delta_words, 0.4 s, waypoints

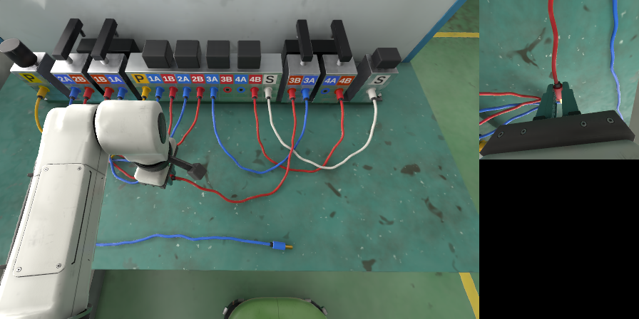R -176 466 152, -13 99 0, -16 -2 -99, 15. Base. Head 0 67. Camera 541, 0 92 39, 100 0 0

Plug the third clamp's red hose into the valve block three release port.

R right 44 up 15 away 67 tipaway 2 cw 26 tipright 1 close 15 B500500500
